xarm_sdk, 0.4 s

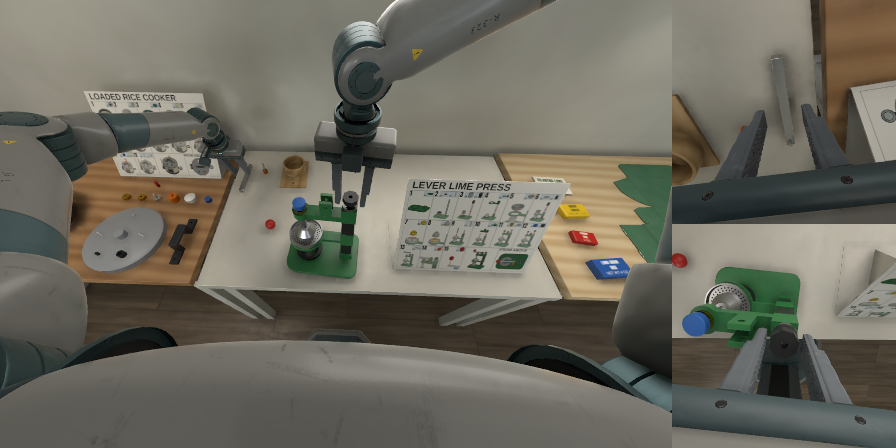R 439 -15 313, 0 0 -100, -13 -99 0, 43. L 760 408 60, 26 -1 -97, 2 100 0, 45. Base. Camera 126 4 702, 53 2 -85, 4 -100 0
right.set_servo_cartesian([438.6, -15.3, 312.7, 179.8, 0.1, -7.4])
right.set_gripper_position(287)
left.set_servo_cartesian([759.7, 407.9, 60.4, -179.8, 14.8, 179.1])
left.set_gripper_position(297)
base.move(0.0, 0.0, 0.0)

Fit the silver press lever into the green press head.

right.set_servo_cartesian([438.3, -15.0, 311.7, 180.3, 0.0, 51.6])
left.set_servo_cartesian([759.4, 408.2, 60.4, -179.8, 14.8, 179.1])
